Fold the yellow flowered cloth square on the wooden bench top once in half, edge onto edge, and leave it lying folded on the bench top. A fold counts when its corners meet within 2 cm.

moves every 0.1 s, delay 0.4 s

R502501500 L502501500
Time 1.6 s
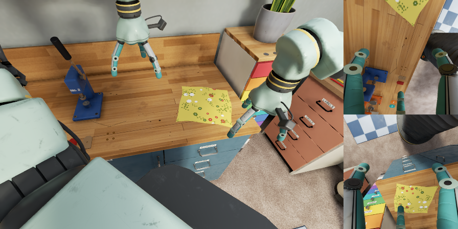C549 R562590318500600500416500555142t500418647i571541647m429541647e615540269 L473568361500600500584500445142t500582647i571459647m429459647e421494321

hold
L499500501500498500500
L495501501500496500500
L488502500501493500500
L479504499501490500500
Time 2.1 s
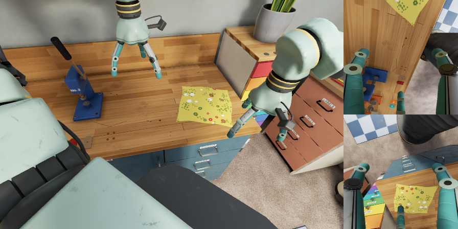C549 R562590318500600500416500555142t500418647i571541647m429541647e615540269 L473568361500600500584500445142t500582647i571459647m429459647e420494321

L472507497501487499500e462520487
L467510496501483499500e456526486
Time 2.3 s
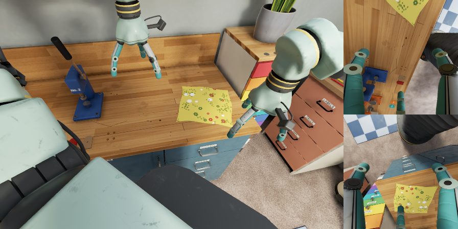C549 R562590318500600500416500555142t500418647i571541647m429541647e615540269 L473568361500600500584500446142t500582647i571459647m429459647e420494321

L464514494501481498500e452533485
L464518492500479498500e450539483
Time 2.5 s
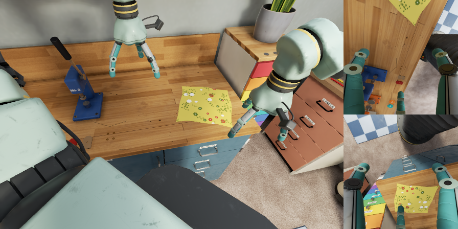C549 R563590318500600500416500555142t500418647i571541647m429541647e615540268 L470569361500600500586500449142t500582647i571459647m429459647e419495320

L467523491499479497500e451545484
L473529489499479496500e453553486
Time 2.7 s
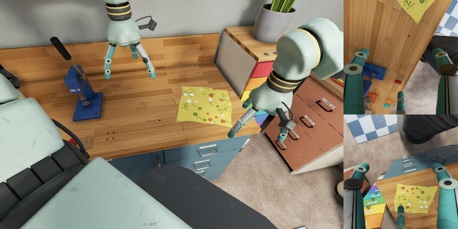C549 R563590318500600500416500555142t500418647i571541647m429541647e615540268 L466570360501600501589499455142t500582647i571459647m429459647e415496319

L481533488498479496500e456557488
L491536487498479495500e463561492
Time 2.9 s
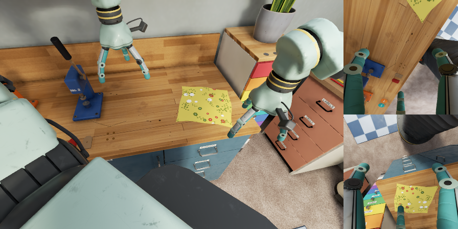C549 R563590318500600500416500555142t500418647i571541647m429541647e615540269 L460572359502600502594499465142t500582647i571459647m429459647e409500317

L502538487498481495500e470565497
L514538488498483494500e479568503
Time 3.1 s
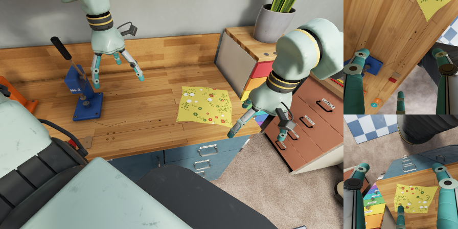C549 R563590318500600500416500555142t500418647i571541647m429541647e615540269 L454575358504600502597496476142t500582647i571459647m429459647e402505315

L525537489498485494500e486576509
L534534490499487494500e496571514
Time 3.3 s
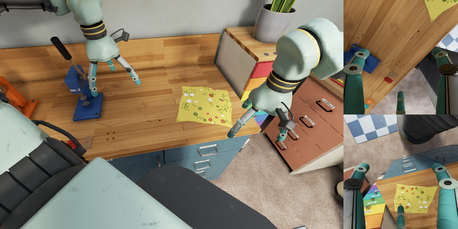C549 R563590318500600500416500555142t500418647i571541647m429541647e615540269 L451580356507600502599494487142t500582647i571459647m429459647e396513313

L542530491500489494500
Re492497506 L548525492501492495500e513545519
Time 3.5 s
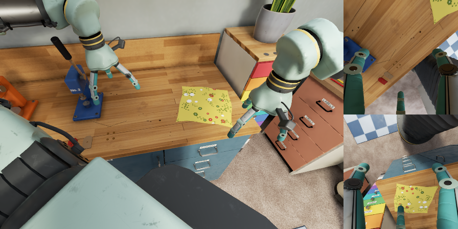C549 R563590318500600500416500555142t500418647i571541647m429541647e615540269 L450586353510600501600490498142t500582647i571459647m429459647e391523313

L552518493502493495500e517534520
L554512493503495495500e520523521
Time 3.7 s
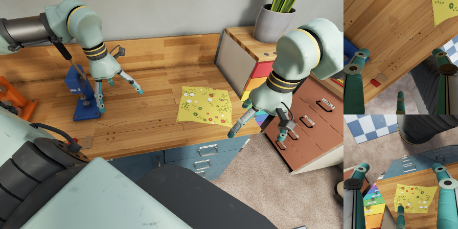C549 R563590318500600500416500555142t500418647i571541647m429541647e615540269 L453592351513599501599487507142t500582647i571459647m429459647e389534314

R501501500 L553507493504496496500e522518521
L551503493505497496500e522513520
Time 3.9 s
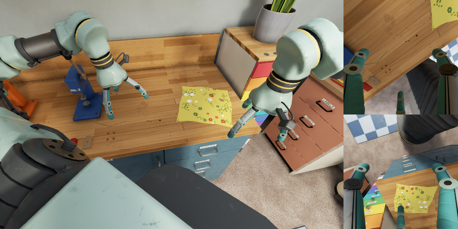C549 R563590318500600500416500555142t500418647i571541647m429541647e616540268 L458597349517599502598483513142t500582647i571459647m429459647e389548318

L547500493505498496500e522510518
L543498494505498496500e518506515
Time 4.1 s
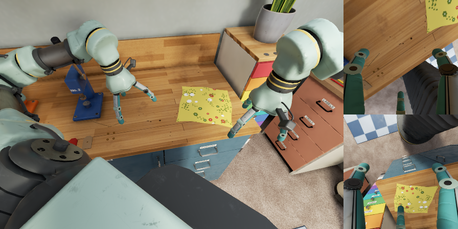C549 R563590318500600500416500555142t500418647i571541647m429541647e615540268 L466600348519598504597481516142t500582647i571459647m429459647e393556322

L537496494505499496500e515504511
L531495495504499497500e513501509
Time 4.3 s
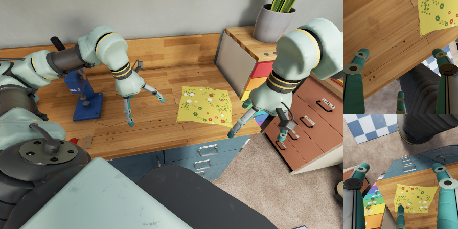C549 R563590318500600500416500555142t500418647i571541647m429541647e615540268 L474601347521598507596478518142t500582647i571459647m429459647e398560327

L525495496504500498500e508499506
L518497497
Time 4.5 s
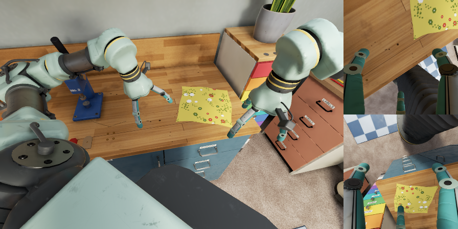C549 R562590318500600500416500555142t500418647i571541647m429541647e615540269 L481601346523597510595476518142t500582647i571459647m429459647e403563331

hold
L506499499
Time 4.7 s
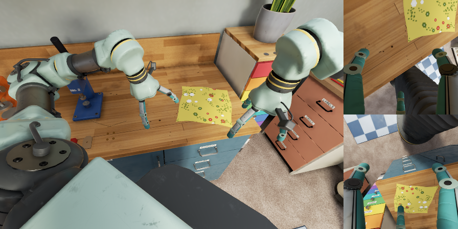C549 R562590318500600500416500555142t500418647i571541647m429541647e615540269 L487601345525596513595473518142t500582647i571459647m429459647e408564335

hold
hold
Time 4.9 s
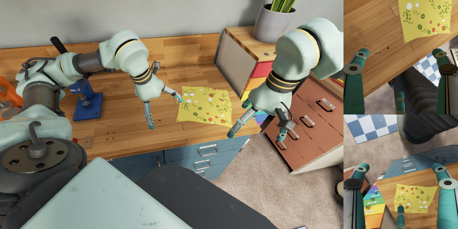C549 R562590318500600500416500555142t500418647i571541647m429541647e615540269 L490600345526595515594472518142t500582647i571459647m429459647e411565337

hold
hold
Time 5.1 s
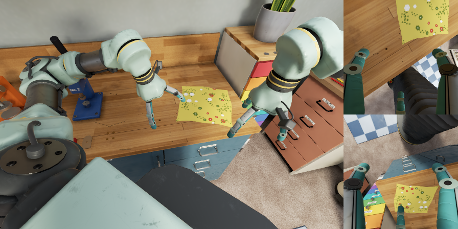C549 R562590318500600500416500555142t500418647i571541647m429541647e615540269 L491599344526595515594471518142t500582647i571459647m429459647e413564338

L504501500
L505501500
hold
L504500501
hold
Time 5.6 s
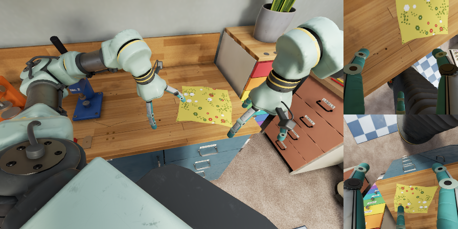C549 R562590318500600500416500555142t500418647i571541647m429541647e615540269 L492599344526595515594471517142t500582647i571459647m429459647e413564339

hold
hold
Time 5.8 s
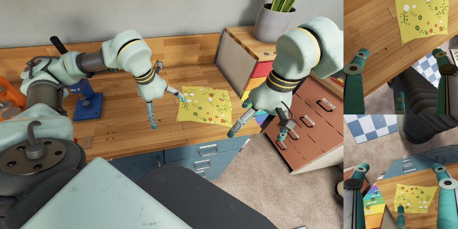C549 R562590318500600500416500555142t500418647i571541647m429541647e615540269 L492599344526595515594471517142t500582647i571459647m429459647e414565339

L510503505t500494500i495503500m505503500
L519506511499499501500t500488500i489506500m511506500
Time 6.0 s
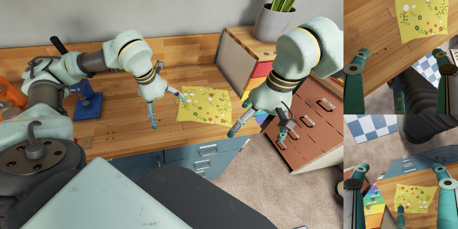C549 R562590318500600500416500555142t500418647i571541647m429541647e615540269 L492599344526595515594471517142t500582647i571459647m429459647e414565339

L534510522498498502500t500489500i490506500m510506500
L546514530497497504500t500491500i491505500m509505500
L555517536497497504500t500494500i491506500m510506500
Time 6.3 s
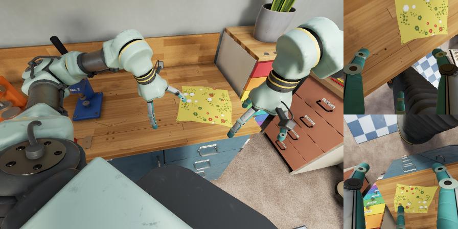C549 R562590318500600500416500555142t500418647i571541647m429541647e615540269 L492599344526595515594471517142t500582647i571459647m429459647e414565339

L558520538497496505500t500495500i490506500m510506500
L558521538497496505500t500495500i490505500m509506500
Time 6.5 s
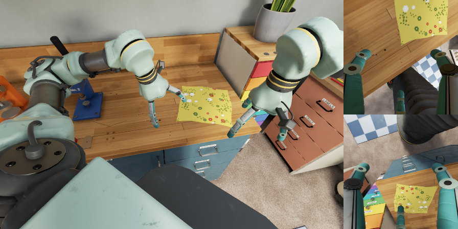C549 R562590318500600500416500555142t500418647i571541647m429541647e615540269 L494600346526595515594471518136t500576647i566462647m434462647e416565340

L557523538497496505500t500493500i492505500m504502500
L557525537497496506500t500492500i496502500m504502500
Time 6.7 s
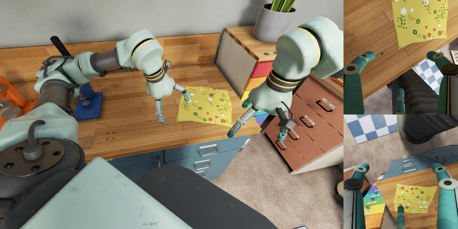C549 R562590318500600500416500555142t500418647i571541647m429541647e615540269 L500601350525596514594473519122t500569647i560466647m440466647e423567343

L556527537496495506500t500492500i497502500m504502500
L555530536496495507500t500502500i497502500m503502500e559500504
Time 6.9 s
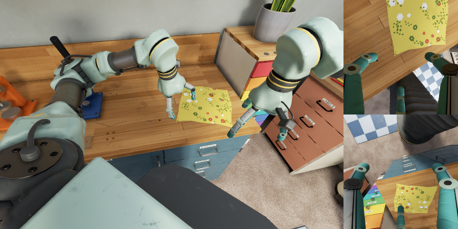C549 R562590318500600500416500555142t500418647i571541647m429541647e615540268 L508604355522597512595476522110t500566647i554469647m447469647e432568347

L552533535495494508500t500493500i485509498m514508499
L545536530495494509500t500497500i499500500m501501500
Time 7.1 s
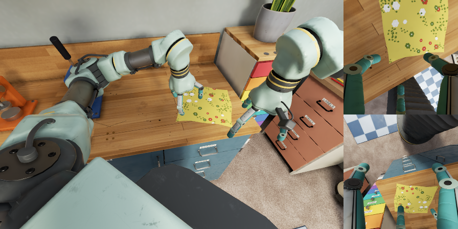C549 R562590318500600500416500555142t500418647i571541647m429541647e615539268 L517608361519598511595479524101t500562647i548472647m451472647e442569349

L537537524495493509500t500495500i503498500e552499495
L525533516495494507500e538501495
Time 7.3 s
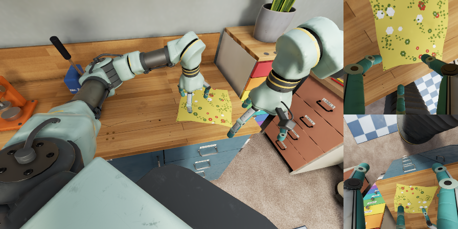C549 R562590318500600500416500555142t500418647i571541647m429541647e615539268 L525612367515598509595483527095t500557647i547473647m452473647e452570351

L515526510496495506500m497498500
L507516505
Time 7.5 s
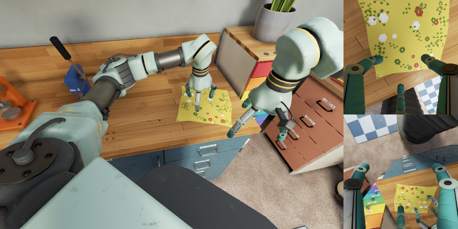C549 R562590318500600500416500555142t500418647i571541647m429541647e615540268 L533617372511599506595488530089t500557647i543476647m456475647e463570351

L503509502
hold
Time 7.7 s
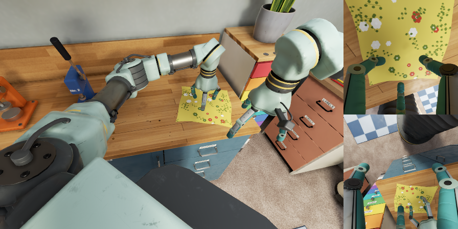C549 R562590318500600500416500555142t500418647i571541647m429541647e614540268 L539623377505600503594494534084t500553647i542476647m457476647e473570351

hold
hold
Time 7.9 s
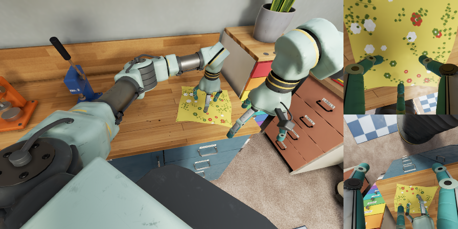C549 R562590318500600500416500555142t500418647i571541647m429541647e614540268 L542627378502600501593498537088t500553647i545474647m455474647e479570350

hold
hold
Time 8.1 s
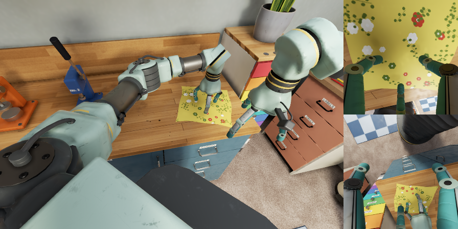C549 R562590318500600500416500555142t500418647i571541647m429541647e614540269 L542629379500600500593500538089t500552647i545474647m455474647e482570349

hold
L501501501
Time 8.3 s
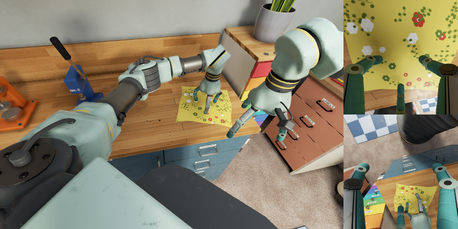C549 R562590318500600500416500555142t500418647i571541647m429541647e614540269 L542629379500600500593500538089t500552647i545474647m455474647e482570349

hold
L501502501
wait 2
L501502501
L502504501
L502506501
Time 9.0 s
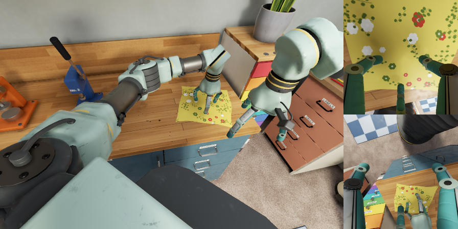C549 R562590318500600500416500555142t500418647i571541647m429541647e614540269 L542629379500600500593500538089t500552647i545474647m455474647e481570349

L502508500
L502509500
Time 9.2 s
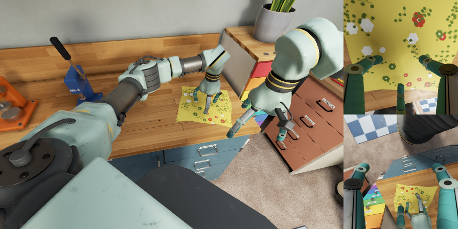C549 R562590318500600500416500555142t500418647i571541647m429541647e614540269 L542629379500600500593500538089t500552647i545474647m455474647e481570349

L501509500
L502509500
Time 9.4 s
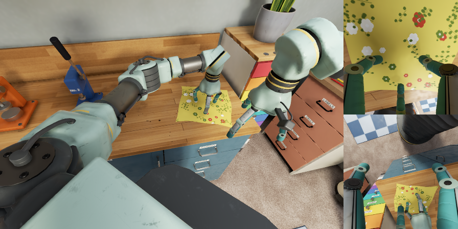C549 R562590318500600500416500555142t500418647i571541647m429541647e614540269 L542630379500600500593500538089t500552647i545474647m455474647e481570349

L501509501
L502509501
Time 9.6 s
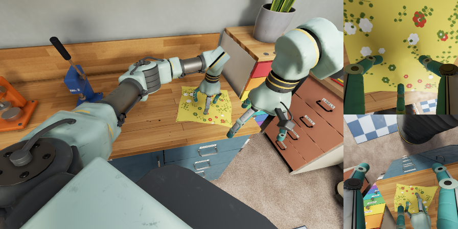C549 R562590318500600500416500555142t500418647i571541647m429541647e614540269 L542631379500600500593500538089t500552647i545474647m455474647e482571349

L501509501
L501501500
